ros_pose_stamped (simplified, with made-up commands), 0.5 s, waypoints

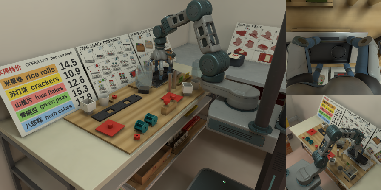R 597 -99 60, 0 1 -100, 71 71 1, 112, tips 0 -65 157, 65 0 158, 0 66 158, -66 0 158. Base. Camera -133 1082 607, 52 -72 -45, -81 -59 2
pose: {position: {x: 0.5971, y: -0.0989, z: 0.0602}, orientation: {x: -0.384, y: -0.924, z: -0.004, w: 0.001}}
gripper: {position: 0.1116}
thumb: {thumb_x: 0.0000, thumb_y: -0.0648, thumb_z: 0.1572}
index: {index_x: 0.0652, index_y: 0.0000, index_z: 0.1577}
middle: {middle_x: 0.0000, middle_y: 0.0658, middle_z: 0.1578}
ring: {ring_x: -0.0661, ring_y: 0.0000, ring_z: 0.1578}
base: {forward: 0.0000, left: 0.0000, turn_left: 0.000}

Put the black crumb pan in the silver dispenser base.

pose: {position: {x: 0.5983, y: -0.0975, z: 0.0478}, orientation: {x: -0.384, y: -0.924, z: -0.003, w: 0.001}}
gripper: {position: 0.0966}
thumb: {thumb_x: 0.0000, thumb_y: -0.0426, thumb_z: 0.1551}
index: {index_x: 0.0312, index_y: -0.0010, index_z: 0.1527}
middle: {middle_x: -0.0020, middle_y: 0.0308, middle_z: 0.1528}
ring: {ring_x: -0.0301, ring_y: -0.0010, ring_z: 0.1528}
